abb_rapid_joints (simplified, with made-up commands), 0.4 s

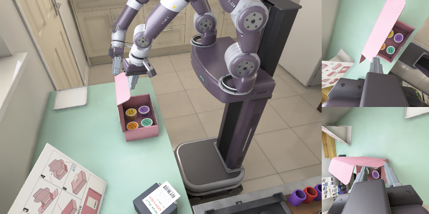R joints 16 27 47 68 57 50 -66, 529 -176 211, 24 59 -77, 20 -81 -56, 50. L joints -14 4 32 100 5 26 -63, 462 80 302, 29 -11 -95, -92 -31 -24, 0. Torso joints 758. Base. Camera 469 799 833, -12 -72 -68, -98 20 -3
T_ROB_R: MoveAbsJ [16.0,27.0,46.6,68.0,56.5,49.7,-65.6], v10, fine, tool0;
T_ROB_R: g_MoveTo 50.3;
T_ROB_L: MoveAbsJ [-14.0,4.3,31.8,100.2,4.8,25.8,-63.0], v10, fine, tool0;
T_ROB_L: g_MoveTo 0.0;
Set_torso [757.8];
Set_base [0.0,0.0,0.0];

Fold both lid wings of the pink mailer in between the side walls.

T_ROB_L: MoveAbsJ [-3.7,7.2,31.7,96.5,22.5,32.0,-71.8], v150, fine, tool0;
T_ROB_L: g_MoveTo 15.0;
